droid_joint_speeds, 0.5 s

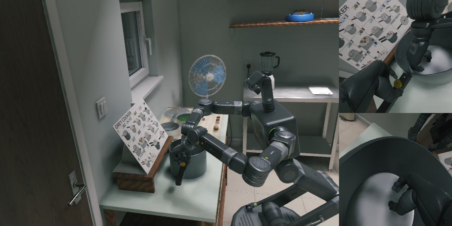R joints 107 10 -96 79 91 -57 10, 547 86 22, -7 -12 -99, 50 86 -14, 32, tips 15 23 124, 24 70 126, 7 70 125, -10 41 66, -21 39 60. L joints 105 52 -76 97 89 -71 8, 573 208 136, -1 0 -100, -80 61 1, 17, tips 17 -23 124, 15 -67 125, 7 -44 64, -10 -41 58, -22 -40 52. Torso joints 157. Base. Camera 604 1409 911, 1 -93 -38, -100 2 -7

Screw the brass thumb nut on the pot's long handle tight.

[0.00, 0.00, 0.00, 0.00, 0.00, 0.00, 0.00, 0.60, 0.000, 0.000, 0.000, 0.000, 0.000, 0.000, 0.000, 0.000, 0.000, 0.000, 0.000, 0.000, 0.000, 0.000, 0.000, 0.20, -0.32, -0.25, 0.20, -0.80, -0.87, 2.26, 0.83, -0.005, -0.004, -0.001, -0.002, 0.000, 0.000, -0.002, 0.000, 0.019, 0.000, 0.000, 0.017, 0.001, 0.002, 0.015, -0.001, 0.000, 0.000, 0.000]
